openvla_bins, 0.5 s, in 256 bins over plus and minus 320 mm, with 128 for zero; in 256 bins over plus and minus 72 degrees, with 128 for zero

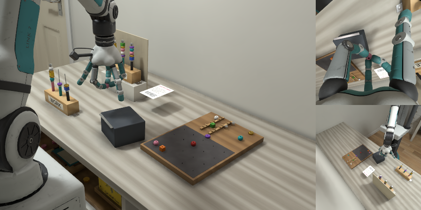R -170 -59 1125, -3 89 45, 59 -35 72, 11, tips 0 -13 132, 97 -31 142, 9 12 132, -8 11 131, -89 -29 145. Base. Camera 622, 3 -89 -46

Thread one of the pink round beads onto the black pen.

83 110 149 128 138 133 0 128 128 128 128 128 128 128 128 128 128 128 128 128 128 128 128 128 128
